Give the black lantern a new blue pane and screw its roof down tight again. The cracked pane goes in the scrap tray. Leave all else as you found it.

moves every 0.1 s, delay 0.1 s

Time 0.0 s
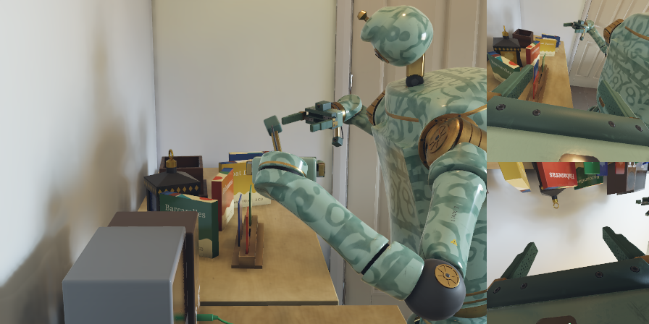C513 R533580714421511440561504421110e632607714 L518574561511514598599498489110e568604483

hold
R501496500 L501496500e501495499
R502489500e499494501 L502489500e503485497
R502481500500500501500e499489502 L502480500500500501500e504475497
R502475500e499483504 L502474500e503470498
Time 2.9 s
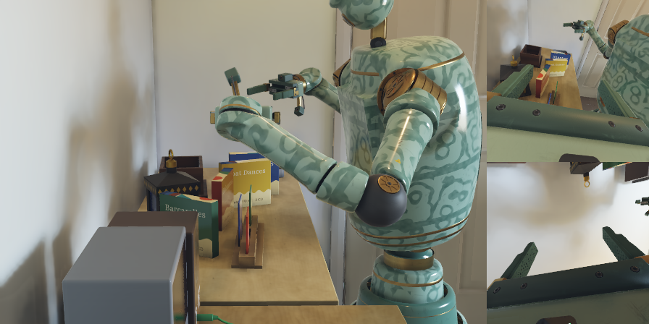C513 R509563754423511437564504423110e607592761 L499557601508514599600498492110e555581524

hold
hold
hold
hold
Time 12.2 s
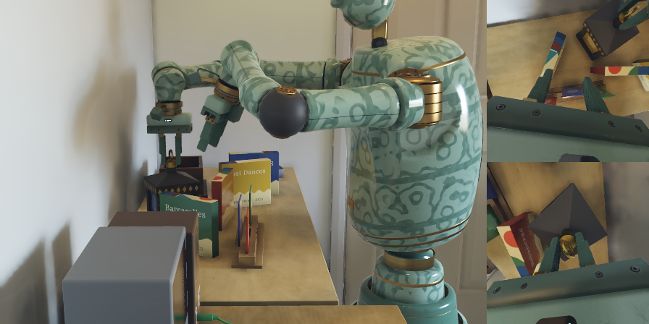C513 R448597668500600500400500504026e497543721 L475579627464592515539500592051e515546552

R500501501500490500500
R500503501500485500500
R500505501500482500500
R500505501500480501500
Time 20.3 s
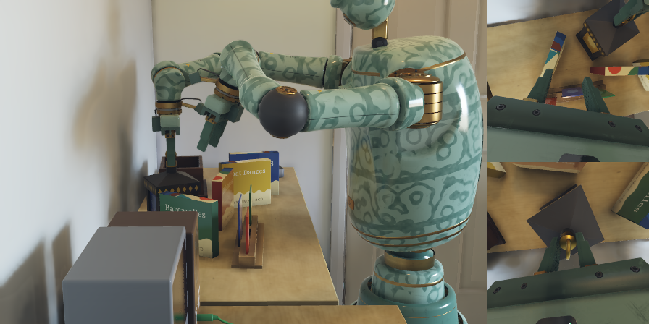C513 R448597668500600500523500403027e498536720 L475579627464592515540500592051e515546552

R500500500499440501500
R500500500499441501500
R500500500500440501500
R500500500500440501500
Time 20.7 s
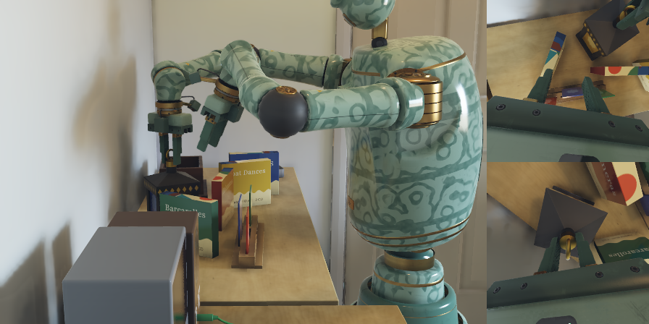C513 R448596668500600500589500455027e498534720 L475579627464592515540500592051e515546552

R501500500499441500500
R501500500499440500500
R501500500500441501500
R501500500500441501500
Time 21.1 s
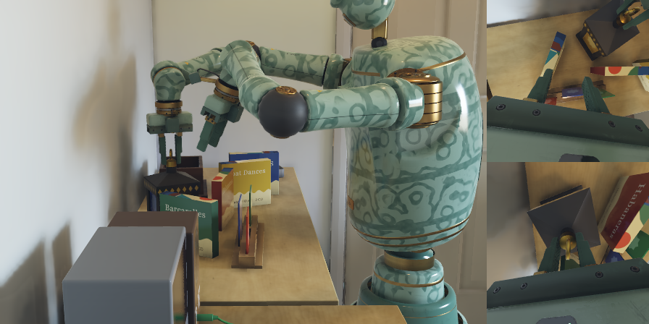C513 R448596668500600500591500541027e498532719 L475579627464592515540500592051e515546552

R501500500499441500500
R501500500499440500500
R501500500499444501500
R501500500500465501500
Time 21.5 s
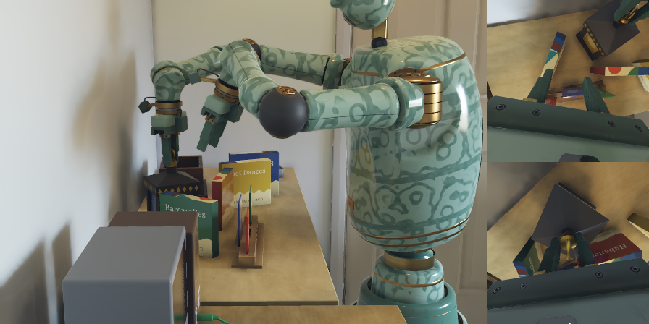C513 R448596668500600500528500596027e498531719 L475579627464592515539500592051e515546552

R502500500500487500500
hold
hold
R501499500500500500500
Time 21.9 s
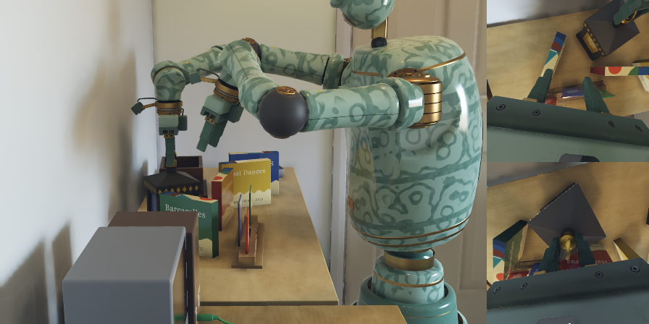C513 R447596668499600500496500600027e498530719 L475579627464592515540500592051e515546552

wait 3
R501500500500526499513
R502500501500550499500
R501500501500560500500
R501499500501560500500
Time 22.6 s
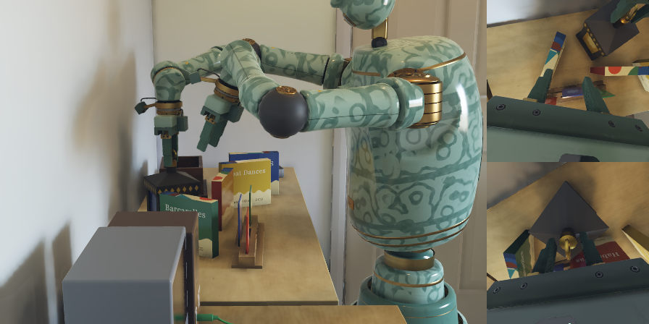C513 R448597668500600500530500595040e498531719 L475579627464592515540500592051e515546552

R501499500501560499500
R500499500500560500500
R500500500500561500500
R501500500500560500500
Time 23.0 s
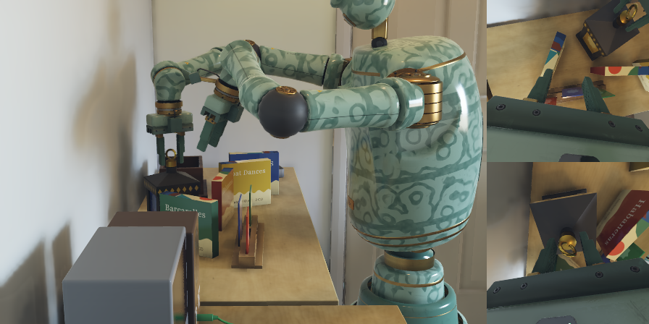C513 R448596668500600500593500538040e498532719 L475579627464592515540500592051e515546552

R501499500501560500500
R500499500501559500500
R500499500500560500500
R500499500500560500500
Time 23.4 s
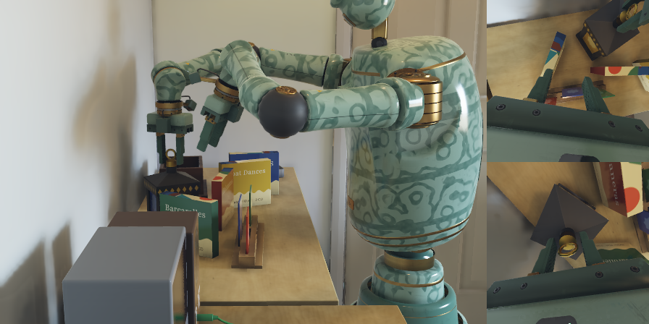C513 R448596668499600500588501452040e498533719 L475579627464592515540500592051e515546552

R501499500500559499500
R501500500500560499500
R500500501501560500500
R501499500501560500500
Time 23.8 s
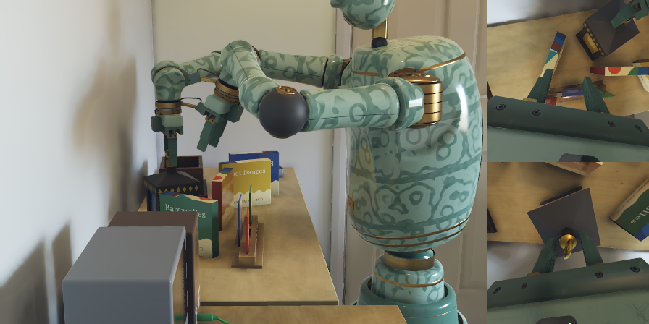C513 R448597668500600500519500402040e498535720 L475579627464592515540500592051e515546552

R501499500501559500500
R501499500500559500500
R500499500500559500500e500510503
R500500500500556499500
